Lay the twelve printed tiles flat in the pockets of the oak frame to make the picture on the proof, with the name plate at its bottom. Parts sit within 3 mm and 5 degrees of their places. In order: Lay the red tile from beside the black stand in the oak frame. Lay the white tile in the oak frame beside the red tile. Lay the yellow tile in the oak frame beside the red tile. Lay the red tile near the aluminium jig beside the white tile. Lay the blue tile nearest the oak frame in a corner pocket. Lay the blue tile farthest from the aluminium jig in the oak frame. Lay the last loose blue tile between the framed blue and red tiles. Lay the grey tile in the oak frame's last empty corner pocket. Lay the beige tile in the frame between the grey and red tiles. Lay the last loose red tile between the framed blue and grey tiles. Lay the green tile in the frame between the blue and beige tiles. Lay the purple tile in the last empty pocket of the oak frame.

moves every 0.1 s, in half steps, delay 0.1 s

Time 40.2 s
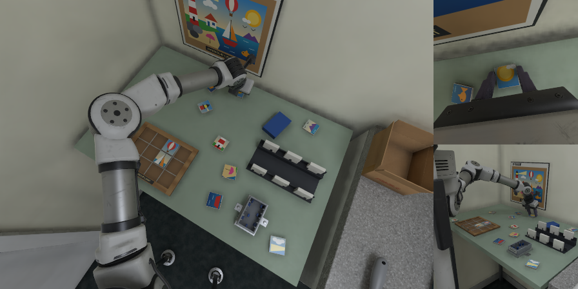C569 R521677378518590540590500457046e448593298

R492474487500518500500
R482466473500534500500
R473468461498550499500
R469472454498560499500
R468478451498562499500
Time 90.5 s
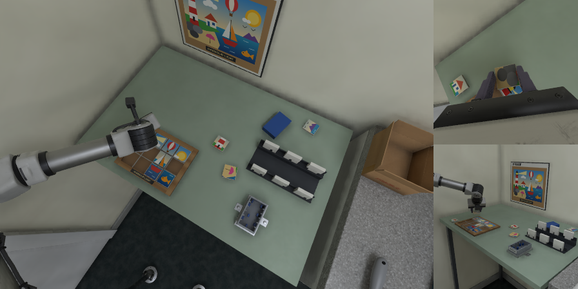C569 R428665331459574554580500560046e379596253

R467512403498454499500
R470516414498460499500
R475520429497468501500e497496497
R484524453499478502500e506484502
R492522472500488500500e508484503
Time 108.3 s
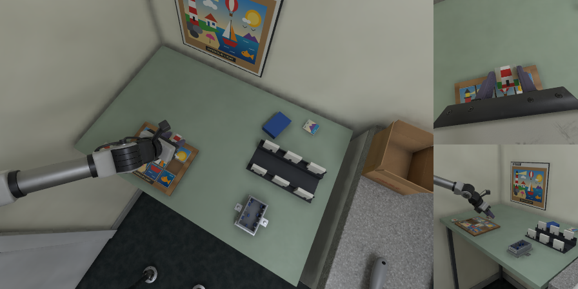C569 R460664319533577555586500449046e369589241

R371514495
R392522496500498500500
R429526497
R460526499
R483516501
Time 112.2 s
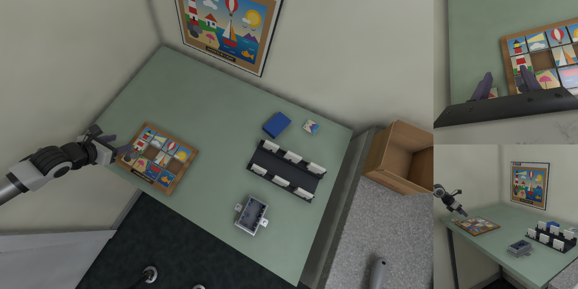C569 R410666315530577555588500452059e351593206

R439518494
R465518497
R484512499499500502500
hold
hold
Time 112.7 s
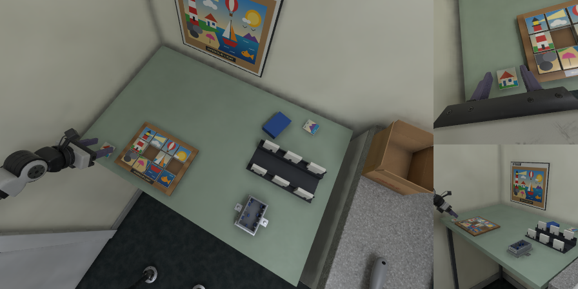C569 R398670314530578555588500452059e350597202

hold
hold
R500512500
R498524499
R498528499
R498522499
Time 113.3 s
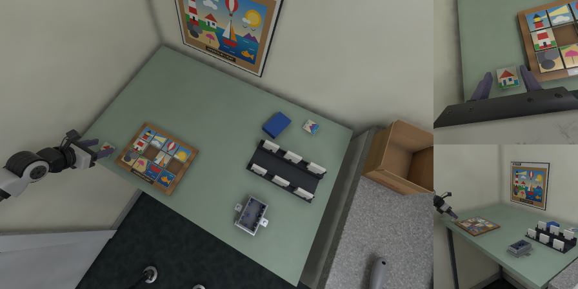C569 R398673314530578554588500452059e349599202

R500516500
R500510500
hold
hold
R500500500500498500476
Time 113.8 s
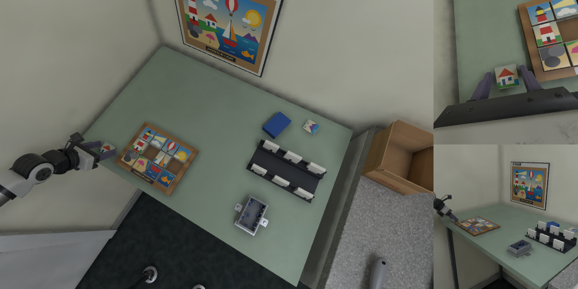C569 R398676314530578555588500452059e349600203

hold
R500500500500500500500
hold
hold
hold
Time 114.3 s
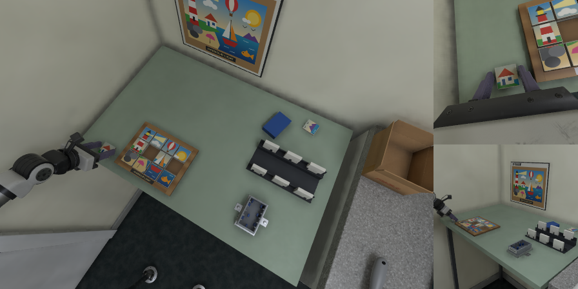C569 R398676314530578555588500452048e349600203

hold
hold
R510484508
R527466515
R565454526
R602456530
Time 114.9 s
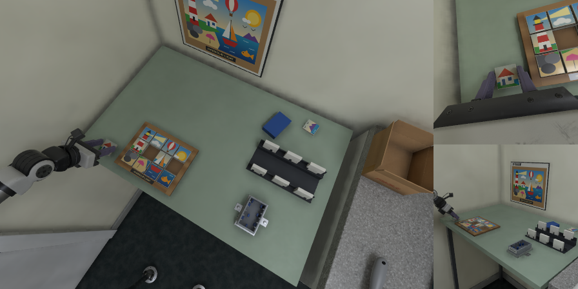C569 R403670317530578555588500452046e351596207

R633470513500502500500
R637486487
R623500465e523490550
R599512457
R565520465
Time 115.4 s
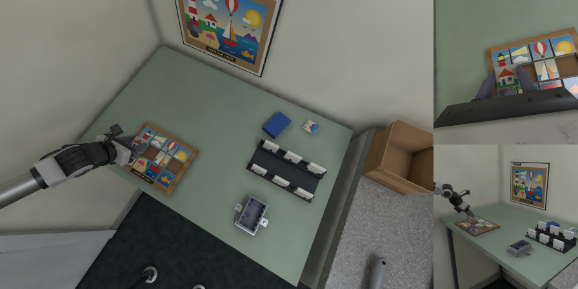C569 R432667315530578555587500451046e357588221

R537522479500502500500
R514514490500502500500
hold
hold
R500500500
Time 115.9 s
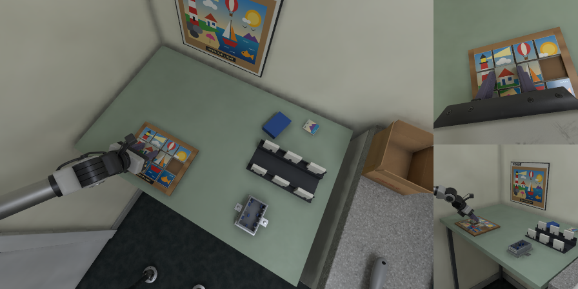C569 R439670311531578554587500451046e357593224

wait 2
R499504502
R499510502500498500500
R500512500
R500512500
R500508500
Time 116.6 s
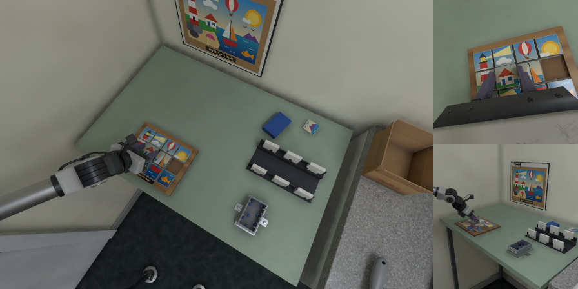C569 R439672311530578555587500451046e357595225

R500506500
hold
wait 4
R500500500500500500514
R500500500500500500505
hold
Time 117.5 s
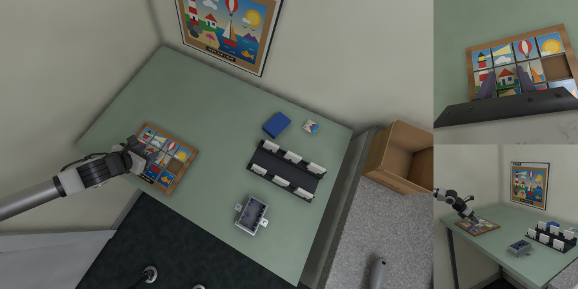C569 R439673311530578555587500451046e357596225

hold
hold
hold
hold
hold
R500486500500500500508
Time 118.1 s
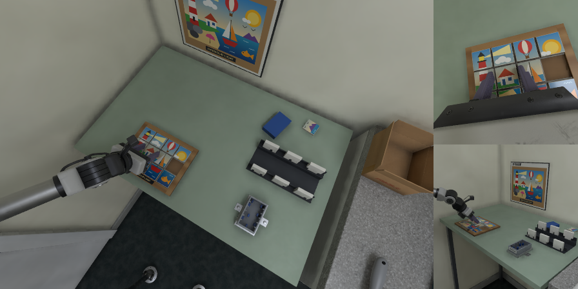C569 R439673311530578555587500451051e357596225

R504470501
R523456508
R548454514500502500500e523470531
R588456527503504499500e544478565
R619464535503504499500
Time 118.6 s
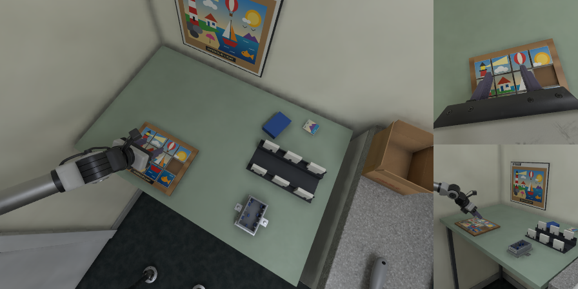C569 R449664314531578555587500450059e362590231

R637472537503504499500
R642480537503504499500
R642484535503504499500e595508599
R642488535503504499500e604506592
R641490532503504499500e607510582
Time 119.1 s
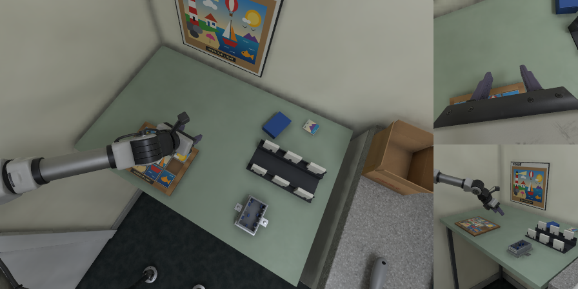C569 R485658324534577555585500447059e384591257

R642494530503506499500e613516573
R642496529503506497500e614520563
R643498527503504497500e619522554
R644500525503504497500e628518545
R644502523504506499500e630520535
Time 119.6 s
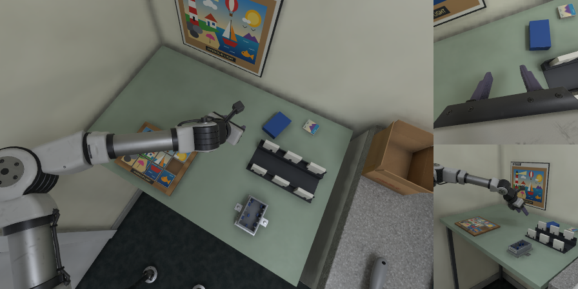C569 R521658331537575554583500444059e415596273

R645506521504506499500e631524525
R645508519503506497500
R645510515503504497500
R644514512503504497500
R644518510503506497500
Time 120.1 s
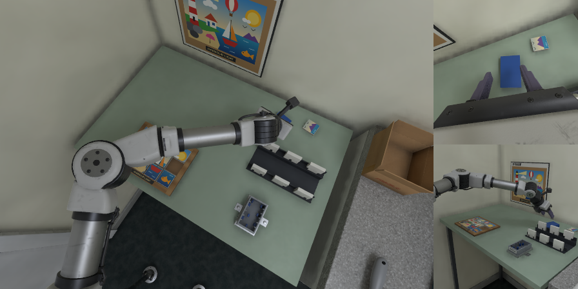C569 R558660336541574554580500440059e450603276

R640522509503506497500
R625528506505504497500
R602534504504504499500
R566534503
R535530503
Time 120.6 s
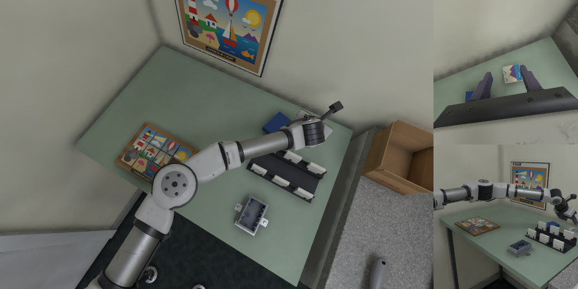C569 R586667337543572554578500437059e477612268

R511518504
R503506503501500498500
R499500504501500498500
hold
hold
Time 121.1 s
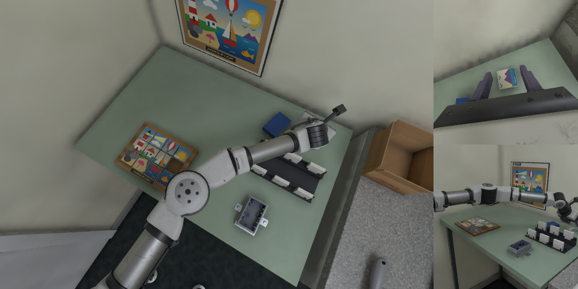C569 R589670337544572554578500437059e483616265

hold
R499514504
R498526506
R499530504
R499524502
R498518499
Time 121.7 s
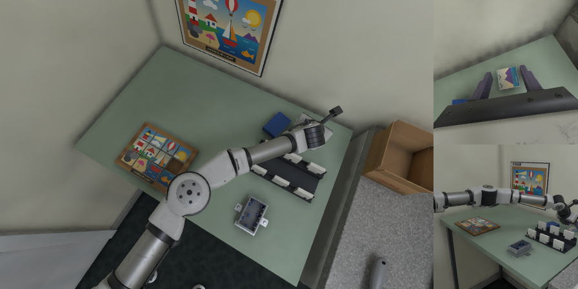C569 R589674338544572554578500437059e484619264

R498512499
R500506500
hold
hold
R500498500500500500476
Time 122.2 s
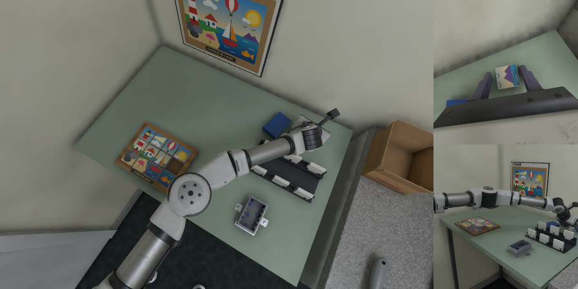C569 R588677338544572554578500437059e484620264

hold
hold
hold
hold
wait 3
R497480501
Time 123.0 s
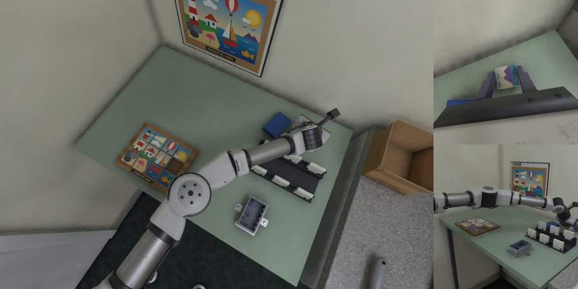C569 R588676338544572554578500437046e484620264

R489458503500502500500
R462440506500510500500
R431438511500520500500
R405448513500526500500
R391466510498532499500
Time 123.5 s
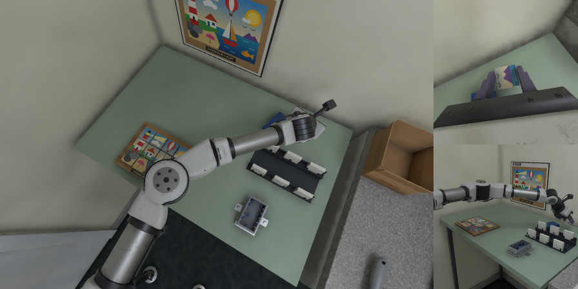C569 R576663340550571549570500429046e466612273

R384482506498534499500
R383488503498534499500
R386492496500534500500
R385494491500536500500
R385496485500536500500
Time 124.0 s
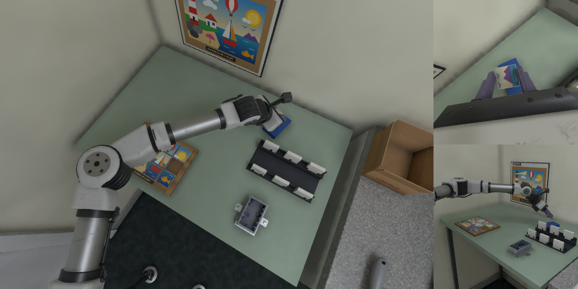C569 R547660339562571533546501411046e432613277

R384498482497536501500
R386500477497536501500
R387498471498538499500
R389500465498538499500
R389500459500538500500
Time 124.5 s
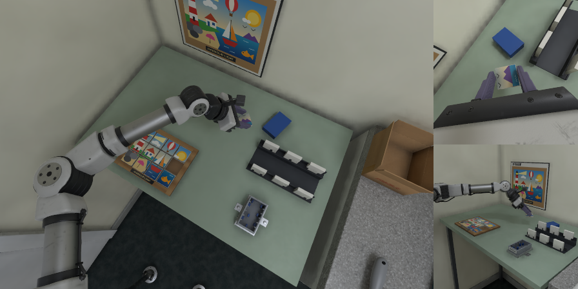C569 R518659333569572512517500401046e406621272

R391502453500538500500
R391502447498536499500
R393504443498536499500
R394504437498538499500
R398506434498538499500
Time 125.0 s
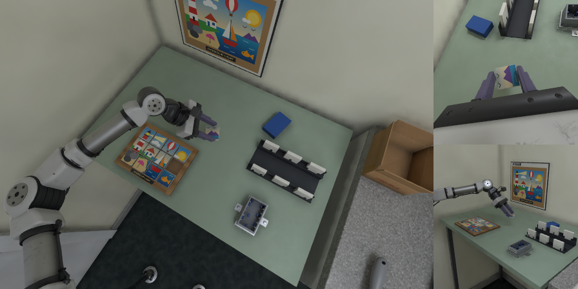C569 R491660319569571490486500401046e387628261

R401508429500536500500
R403514423499536502500
R408518423497534501500
R422528432498530499500
R438536446498524499500
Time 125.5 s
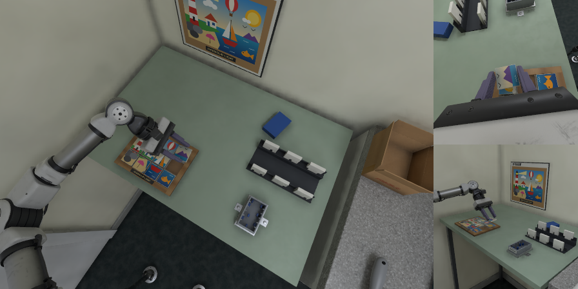C569 R468664301564572471458501409046e374633249

R463538465497516501500
R483534482499508502500
R496522494
hold
hold
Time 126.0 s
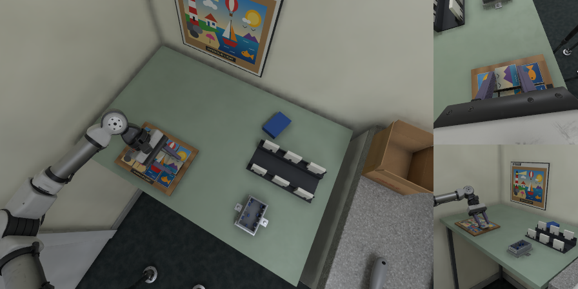C569 R463671296561572466452500413046e372637245

R500500500
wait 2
R500504500
R500510500e500500500
R500512500
R500512500
R500508500
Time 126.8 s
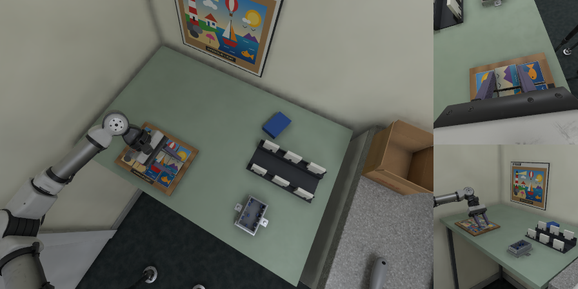C569 R463673296561572466452500413046e372637245

R500506500
hold
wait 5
R501500498500502500515
R501500498500502500505
hold
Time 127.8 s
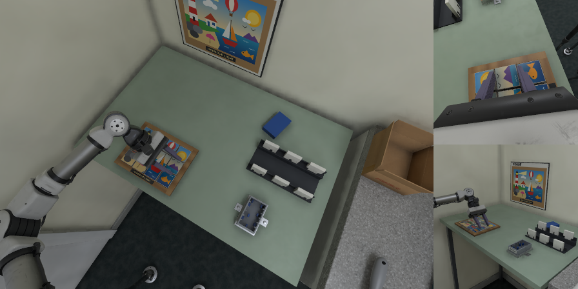C569 R463674296561572466451500413046e372638245

hold
hold
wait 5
R500486500500500500523
R499470497
R496456480500496500500
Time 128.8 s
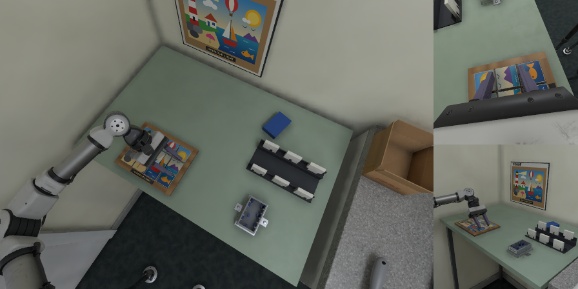C569 R463672296561572466451500413051e372636245

R490448454500492500500
R482436422500486500500
R477428399500484500500
R477430398498482499500
R481442411498486499500
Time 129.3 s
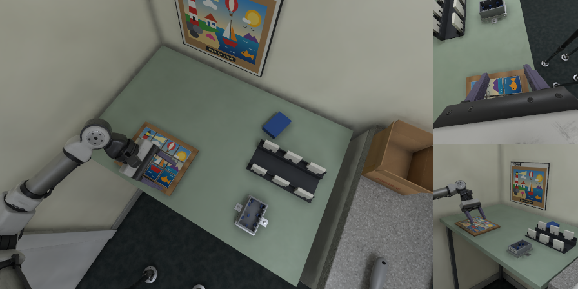C569 R459656279564572473460500408074e359632229

R485460436498490499500
R491476459498494499500
R496488480
hold
R500500500500500500500
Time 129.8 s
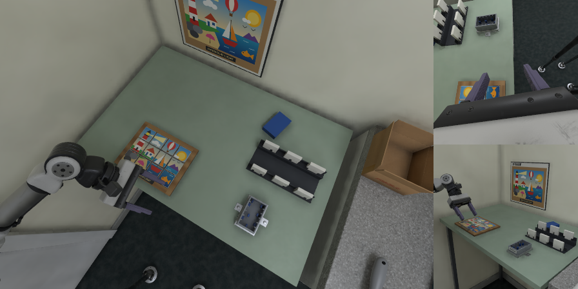C569 R457649267566572477467500406074e355630221

hold
hold
hold
hold
hold
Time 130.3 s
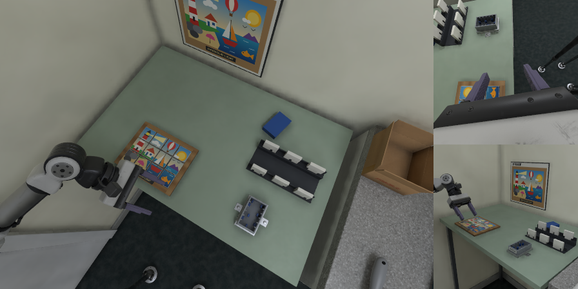C569 R457649267566572477467500406074e355630221

hold
hold
hold
hold
hold
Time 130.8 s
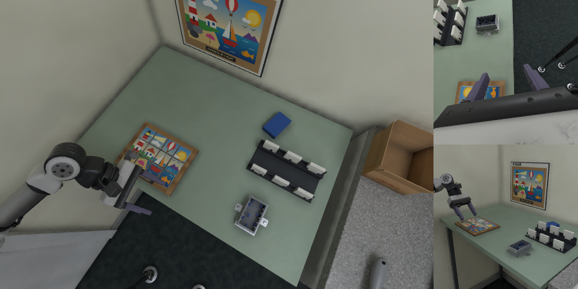C569 R457649267566572477467500406074e355630221

done
